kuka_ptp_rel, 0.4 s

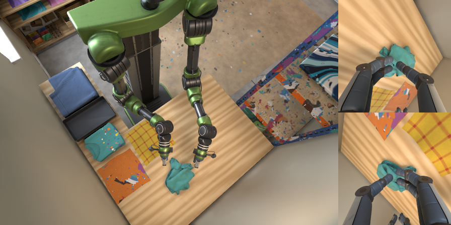R joints -16 -7 122 -46 -67 -130, 531 -218 165, 39 -17 -91, -75 52 -41, 6, tips 0 -12 146, 12 11 147, -12 11 146. L joints -21 16 93 31 -51 143, 643 -66 161, 32 -27 -91, 58 -70 42, 6, tips 0 12 146, 12 -11 146, -12 -11 147. Torso joints 665. Base. Camera 572 -317 1399, -21 21 -95, 53 85 7

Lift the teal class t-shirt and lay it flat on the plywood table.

R: GRIP(5.9)
L: PTP_REL {A1 -0.09, A2 -0.05, A3 0.03, A4 -0.08, A5 0.06, A6 0.08}
L: GRIP(6.3)
SET_base({forward 15.1, left 6.0, turn_left 1.34})
